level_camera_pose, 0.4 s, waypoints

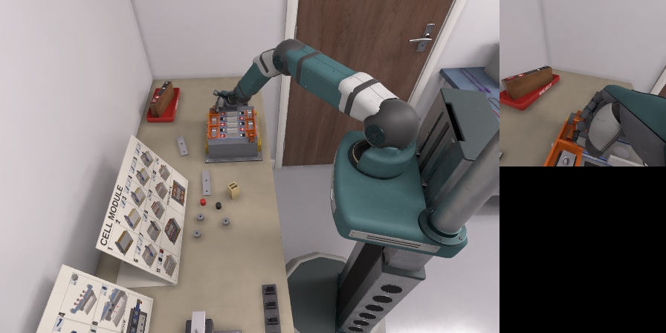R -164 840 1119, -58 82 2, 3 0 100, 0, tips 18 35 106, 18 56 108, 7 45 63. Base. Camera 936, -1 74 67, 100 1 0
R459710530442582502503500600000t500500500i500500500m500500500 B500500500

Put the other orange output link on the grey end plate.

R459711530442582501502500600000t501505498i501496498
